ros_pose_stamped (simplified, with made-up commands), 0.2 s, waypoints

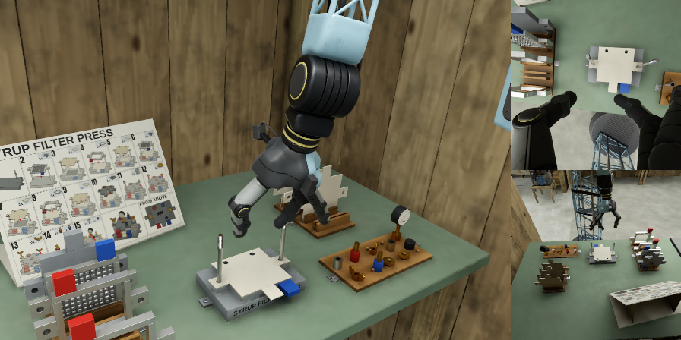R 458 400 1077, 22 22 -95, 42 -90 -11, 66, tips 0 -46 176, 30 124 157, 0 43 178, -30 124 157. Base. Camera -208 553 1481, 90 -18 -40, -17 -98 6
pose: {position: {x: 0.4581, y: 0.4004, z: 1.0766}, orientation: {x: -0.965, y: -0.207, z: -0.133, w: 0.087}}
gripper: {position: 0.0660}
thumb: {thumb_x: 0.0000, thumb_y: -0.0462, thumb_z: 0.1756}
index: {index_x: 0.0303, index_y: 0.1244, index_z: 0.1572}
middle: {middle_x: 0.0000, middle_y: 0.0431, middle_z: 0.1783}
ring: {ring_x: -0.0303, ring_y: 0.1241, ring_z: 0.1574}
base: {forward: 0.0000, left: 0.0000, turn_left: 0.000}

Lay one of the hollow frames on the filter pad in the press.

pose: {position: {x: 0.4314, y: 0.4517, z: 1.0783}, orientation: {x: -0.965, y: -0.222, z: -0.052, w: 0.128}}
gripper: {position: 0.0858}
thumb: {thumb_x: 0.0000, thumb_y: -0.0578, thumb_z: 0.1756}
index: {index_x: 0.0303, index_y: 0.1234, index_z: 0.1577}
middle: {middle_x: 0.0000, middle_y: 0.0537, middle_z: 0.1783}
ring: {ring_x: -0.0303, ring_y: 0.1236, ring_z: 0.1578}
base: {forward: -0.0001, left: 0.0000, turn_left: 0.000}
